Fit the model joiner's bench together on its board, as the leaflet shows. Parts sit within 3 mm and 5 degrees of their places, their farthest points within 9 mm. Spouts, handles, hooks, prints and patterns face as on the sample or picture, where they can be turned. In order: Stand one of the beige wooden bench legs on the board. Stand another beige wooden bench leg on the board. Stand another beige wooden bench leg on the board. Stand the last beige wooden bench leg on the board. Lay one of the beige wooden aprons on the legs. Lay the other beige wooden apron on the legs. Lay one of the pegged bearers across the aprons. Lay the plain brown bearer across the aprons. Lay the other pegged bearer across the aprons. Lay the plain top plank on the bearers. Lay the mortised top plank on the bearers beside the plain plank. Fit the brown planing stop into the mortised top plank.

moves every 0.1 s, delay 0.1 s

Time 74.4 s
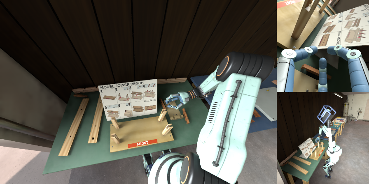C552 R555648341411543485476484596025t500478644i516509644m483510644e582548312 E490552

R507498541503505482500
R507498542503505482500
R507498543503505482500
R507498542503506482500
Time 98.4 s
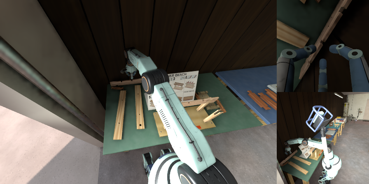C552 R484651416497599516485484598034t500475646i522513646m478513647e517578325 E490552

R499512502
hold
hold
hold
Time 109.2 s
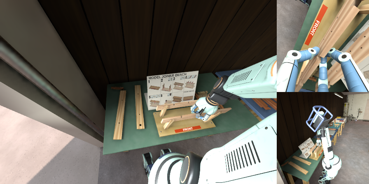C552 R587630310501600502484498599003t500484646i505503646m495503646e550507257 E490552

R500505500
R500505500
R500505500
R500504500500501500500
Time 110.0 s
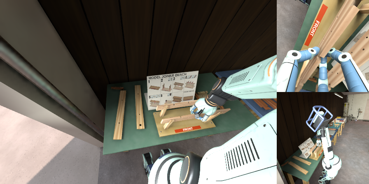C552 R587632310502600502485498599003t500484646i505503646m496503646e551507258 E490552

hold
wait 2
R500501501
R500499501
R500500500
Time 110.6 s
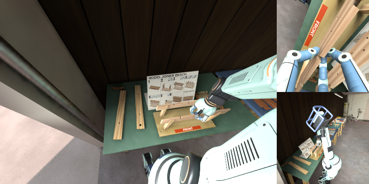C552 R587632310502600502485498599003t500484646i505503646m496503646e551507258 E490552

R500502500
R500503500
R500504500
R500505500500500501500
R501506500
R501506500
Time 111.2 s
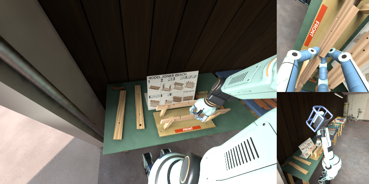C552 R587633310501600502485498599003t500484646i505503646m496503646e551508259 E490552

R501506500
R501507501
R501504501
R500505500
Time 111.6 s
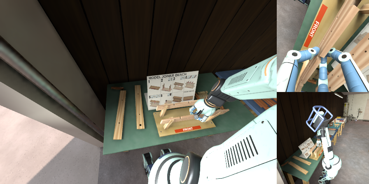C552 R587634310501600502485498599003t500484646i505503646m496503646e552508260 E490552

hold
hold
R500502501
R500500501500501499500t500521488i476486480m526484478
R500499501t500508497i491495495m510494494
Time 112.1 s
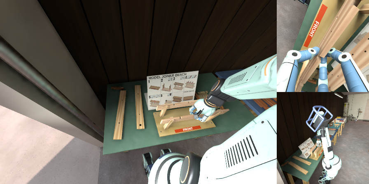C552 R587634310501600502485498599003t500484646i505503646m496503646e552508260 E490552

R500500501500500500500t500499500i501500500m499500500
Rt500497500i502501500m497501500
Rt500496499i504502499m496502499
R500500500t500490499i512507500m487507499
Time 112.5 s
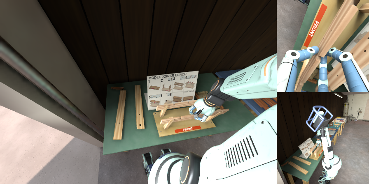C552 R587634310501600502485498599008t500481647i508505646m493505647e552508260 E490552

Rt500489500m487507500
Rt500495500
Rt500503501i505503501
Rt500506500
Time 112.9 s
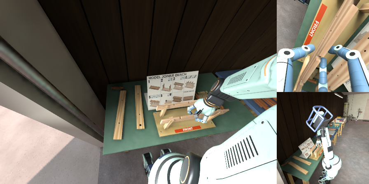C552 R587634310501600502485498599032t500472646i518511646m481511647e552508260 E490552

hold
hold
hold
R500491500
R501483501i499499499m501499499
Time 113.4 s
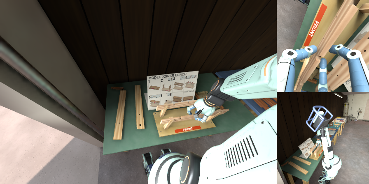C552 R587634310501600502485498599030t500477646i520512647m480512647e552508260 E490552

R505479502500499499500i500499500m500499500
R511479505499496499500
R521483511499491500500
R530489517500487500500
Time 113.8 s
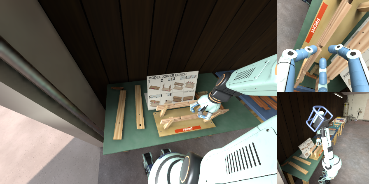C552 R591624312502600502481499598030t500477646i520511647m480511647e550507257 E490552

R538492521500485500500
R542493523499483499500
R543495523499482499500
R544495523500482499500
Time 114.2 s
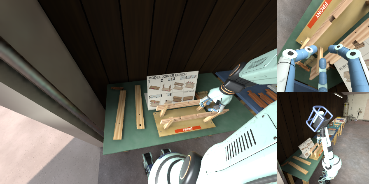C552 R607621321502600501458499591030t500477646i520511647m480511647e559510267 E490552

R544495523500482499500
R544495523500482499500
R544496523500482499500
R545497522500482499500
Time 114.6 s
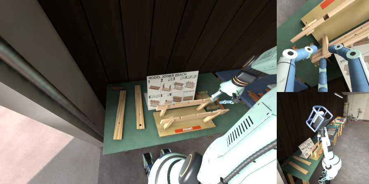C552 R624619329501600501438500578030t500477646i520511647m480511647e569514275 E490552

R545499521500482500500
R545503520500482500500
R544511519500482499500
R541520517500482499500
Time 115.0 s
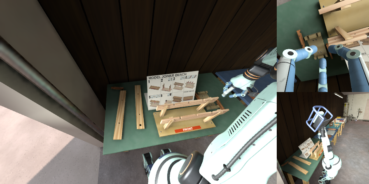C552 R644619339500600501419500558030t500477646i520511647m480511647e583523285 E490552

R537529514500482499500
R534535511500482499500
R530538509500482499500
R527541508500482500500
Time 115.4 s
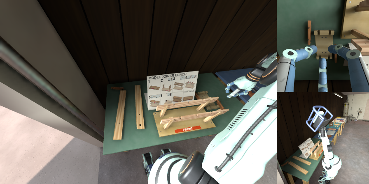C552 R661630344500600500406500534030t500477646i520511647m480511647e597537293 E490552

R523540507500483500500
R521537506500485499500
R517532504501488499500
R513528503501490500500
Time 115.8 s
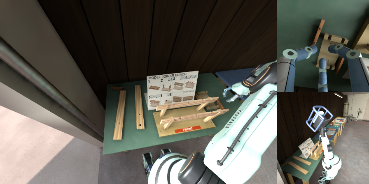C552 R671647347500600499400500509030t500477646i520511647m480511647e607552298 E490552

R507523502500494500500
R502519501
R500510500
hold
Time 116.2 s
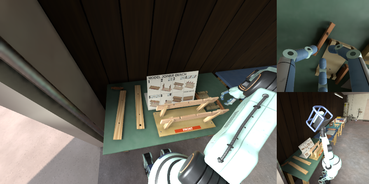C552 R675658348500600499400500499030t500477646i520511647m480511647e611561300 E490552

hold
hold
R500506499
R500513498500500499500
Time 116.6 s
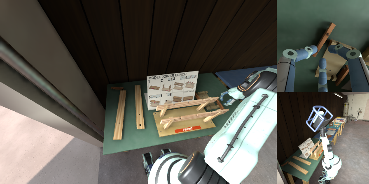C552 R675658348500600499400500499030t500477646i520511647m480511647e611560300 E490552

R500519497501500499500
R500522497
R500521498
R500518500
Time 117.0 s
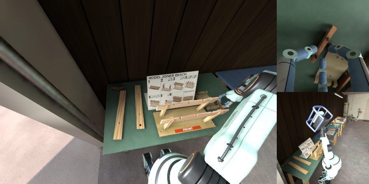C552 R675666347501600500400501499030t500477646i520511647m480511647e612563301 E490552

R500512500
R500508500
hold
hold
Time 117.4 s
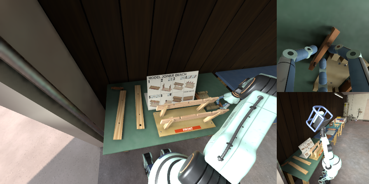C552 R675672347501600500400501499030t500477646i520511647m480511647e613566301 E490552

R500500500t500504500i495498500m505498500
hold
Rt500504500i495498500m505498500
Rt500504500i495497500m505497500
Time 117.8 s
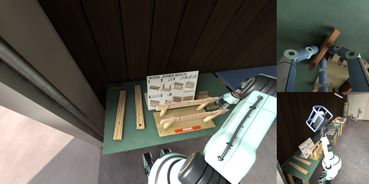C552 R675672347501600500400501499024t500480646i517510647m483510647e613566301 E490552

Rt500504500i495497500m505497500
Rt500504501i495497500m505497500
Rt500499500i499499499m505497499
Rm506496499
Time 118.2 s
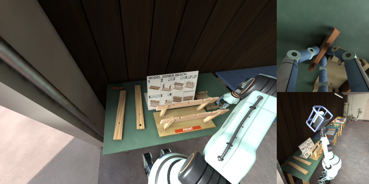C552 R675672347501600500400501499016t500483647i513508648m487508647e613566301 E490552

Rm506496499
Rm505496499
hold
Rt500512495i487493493m513492491
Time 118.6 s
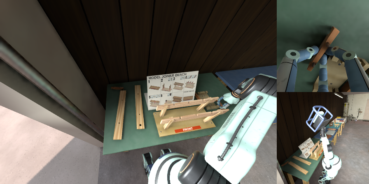C552 R675672347501600500400501499013t500480647i512507646m492506647e613566301 E490552

Rt500523488i475486482m524485480
Rt500530482i469482474m531481471
Rt500528483m528480473
Rm529480472
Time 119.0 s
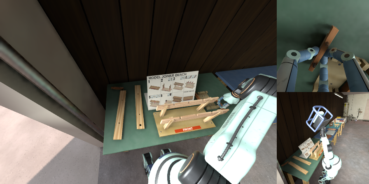C552 R675672347501600500400501499005t500483646i506505644m496506645e613566301 E490552

Rt500526484
hold
hold
R500491500
R499482500
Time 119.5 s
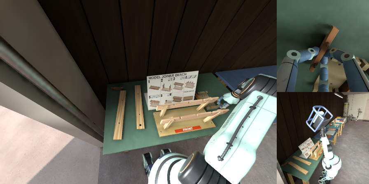C552 R675672347501600500400501499005t500484646i506505644m496506645e613565301 E490552

R496474498
R492470495
R485464491501499499500
R479460488
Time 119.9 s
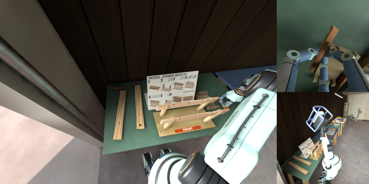C552 R672660345501600501400501499005t500484646i506505644m496506645e608554298 E490552

R475457486500499500500
R474457485500498500500
R473457485
R472457485500499500500
